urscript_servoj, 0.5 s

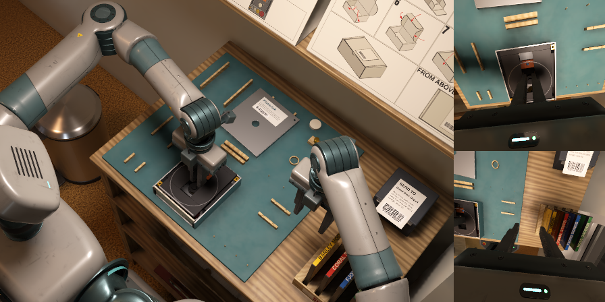R joints 104 60 -84 118 105 -103 59, 499 -330 186, 0 0 -100, 1 -100 0, 56. L joints 91 12 -88 114 -86 91 -77, 449 -39 60, -4 0 -100, 0 -100 0, 13. Torso joints 569. Base. Camera -27 -510 1331, 40 32 -86, 67 -74 3
servoj([1.8122, 1.0524, -1.4632, 2.0580, 1.8293, -1.7892, 1.0331]) # right
rq_move(143) # right
servoj([1.5835, 0.2116, -1.5376, 1.9977, -1.5076, 1.5902, -1.3523]) # left
rq_move(229) # left
set_torso([0.569])
set_base([0.000, 0.000, 0.0000])

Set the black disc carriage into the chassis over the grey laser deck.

servoj([1.8115, 1.0515, -1.4637, 2.0553, 1.8288, -1.7893, 1.0313]) # right
servoj([1.5683, 0.2122, -1.5494, 1.9942, -1.5234, 1.5825, -1.3580]) # left
rq_move(222) # left
set_base([0.000, 0.000, -0.0001])
